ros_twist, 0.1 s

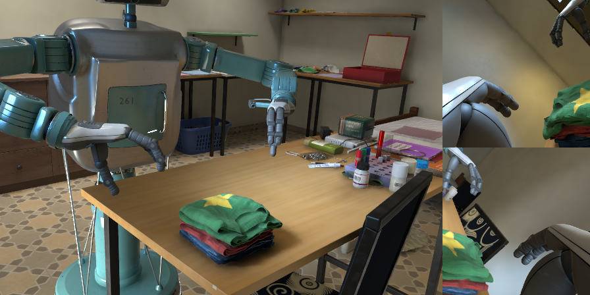R 634 -284 172, 34 41 -85, 55 64 53, 84, tips 15 -3 124, 21 96 126, 4 97 125. L 635 86 172, 34 -41 -85, -54 65 -53, 85, tips 15 3 124, 21 -97 125, 4 -97 125. Base. Camera 1267 -648 440, -71 64 -28, 66 75 4

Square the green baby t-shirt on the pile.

finished: true
